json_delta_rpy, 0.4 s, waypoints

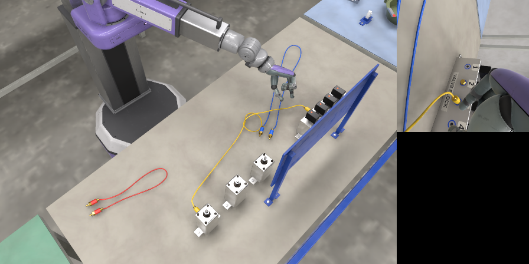R 776 306 89, 68 -28 -68, 37 93 -2, 10, tips 15 28 121, 15 70 123, 6 36 84, -8 30 76, -18 32 67. Base. Camera 1171 -386 1053, -43 30 -85, 63 78 -4

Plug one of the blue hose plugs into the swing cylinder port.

{"arm": {"position": {"x": -11.7, "y": -68.7, "z": -7.9}, "rotation": {"roll": -0.2, "pitch": 0.0, "yaw": -25.1}, "grip": 0.10, "thumb": {"thumb_x": 0.4, "thumb_y": 0.5, "thumb_z": 0.1}, "index": {"index_x": -0.2, "index_y": -1.2, "index_z": 0.3}, "middle": {"middle_x": 0.1, "middle_y": 0.4, "middle_z": 2.2}, "ring": {"ring_x": 0.0, "ring_y": 0.7, "ring_z": 1.2}, "little": {"little_x": 0.0, "little_y": 1.0, "little_z": 4.0}}}
